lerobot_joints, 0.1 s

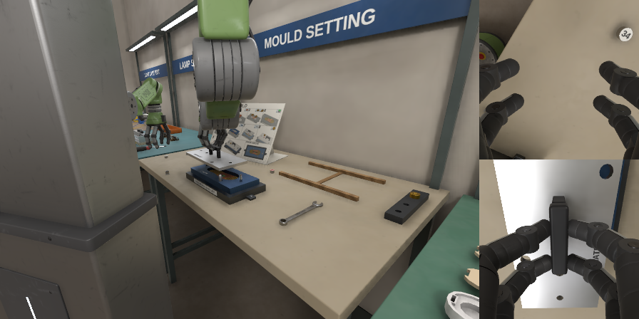R joints -28 -5 57 63 116 152 0, 469 6 127, 1 0 -100, -81 58 0, 9, tips 19 -12 146, 18 13 146, -18 13 146, -18 -13 146. L joints 16 23 27 58 127 138 -67, 583 339 100, 0 0 -100, 100 2 0, 70, tips 18 43 147, 18 -43 147, -18 -43 147, -18 43 147. Torso joints 762. Base. Camera -314 -347 325, 91 29 -29, 29 -96 -3
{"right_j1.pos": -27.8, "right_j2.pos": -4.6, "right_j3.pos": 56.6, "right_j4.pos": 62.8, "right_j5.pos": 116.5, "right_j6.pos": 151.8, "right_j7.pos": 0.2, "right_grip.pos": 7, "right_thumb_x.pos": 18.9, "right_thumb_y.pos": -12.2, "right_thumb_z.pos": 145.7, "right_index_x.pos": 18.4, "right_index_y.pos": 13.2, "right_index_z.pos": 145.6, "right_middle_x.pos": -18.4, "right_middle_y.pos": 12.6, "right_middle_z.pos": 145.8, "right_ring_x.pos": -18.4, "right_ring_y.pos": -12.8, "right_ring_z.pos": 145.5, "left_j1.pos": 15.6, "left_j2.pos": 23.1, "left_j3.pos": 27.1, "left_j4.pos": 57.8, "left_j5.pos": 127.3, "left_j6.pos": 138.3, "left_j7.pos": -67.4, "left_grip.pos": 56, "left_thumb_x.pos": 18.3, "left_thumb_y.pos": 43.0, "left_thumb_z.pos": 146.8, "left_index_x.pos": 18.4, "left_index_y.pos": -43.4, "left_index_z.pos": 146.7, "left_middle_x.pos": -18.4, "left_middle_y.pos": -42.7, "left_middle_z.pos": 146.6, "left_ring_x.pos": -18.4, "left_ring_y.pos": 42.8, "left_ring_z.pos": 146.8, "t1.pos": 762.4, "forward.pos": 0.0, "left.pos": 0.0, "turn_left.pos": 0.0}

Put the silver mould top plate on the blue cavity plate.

{"right_j1.pos": -26.9, "right_j2.pos": -12.6, "right_j3.pos": 62.5, "right_j4.pos": 65.1, "right_j5.pos": 115.8, "right_j6.pos": 152.5, "right_j7.pos": -1.8, "right_grip.pos": 0, "right_thumb_x.pos": 18.7, "right_thumb_y.pos": 12.8, "right_thumb_z.pos": 131.7, "right_index_x.pos": 18.4, "right_index_y.pos": -20.8, "right_index_z.pos": 125.5, "right_middle_x.pos": -18.4, "right_middle_y.pos": -23.1, "right_middle_z.pos": 123.6, "right_ring_x.pos": -18.4, "right_ring_y.pos": 21.2, "right_ring_z.pos": 125.5, "left_j1.pos": 15.6, "left_j2.pos": 23.4, "left_j3.pos": 25.7, "left_j4.pos": 59.1, "left_j5.pos": 127.1, "left_j6.pos": 138.6, "left_j7.pos": -67.6, "left_grip.pos": 56, "left_thumb_x.pos": 18.3, "left_thumb_y.pos": 42.7, "left_thumb_z.pos": 146.9, "left_index_x.pos": 18.4, "left_index_y.pos": -43.9, "left_index_z.pos": 146.8, "left_middle_x.pos": -18.4, "left_middle_y.pos": -42.6, "left_middle_z.pos": 146.6, "left_ring_x.pos": -18.4, "left_ring_y.pos": 42.1, "left_ring_z.pos": 147.0, "t1.pos": 764.6, "forward.pos": 0.0, "left.pos": 0.0, "turn_left.pos": 0.0}
